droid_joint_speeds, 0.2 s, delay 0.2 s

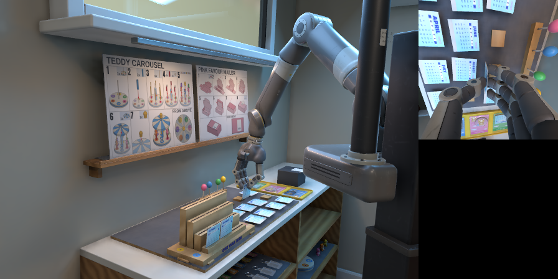R joints -3 47 7 100 -8 29 -38, 645 109 89, 12 10 -99, 77 62 16, 0, tips 0 -15 175, 30 6 178, 0 6 178, -30 6 178. Torso joints 801. Base. Camera -671 697 478, 94 -30 -14, -30 -95 3

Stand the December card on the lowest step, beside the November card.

[-0.01, -0.02, 0.00, 0.01, 0.00, 0.01, 0.01, 1.00, 0.000, 0.000, 0.000, 0.000, 0.000, 0.000, 0.000, 0.000, 0.000, 0.000, 0.000, 0.000, 0.000, 0.000, 0.000, 0.00]
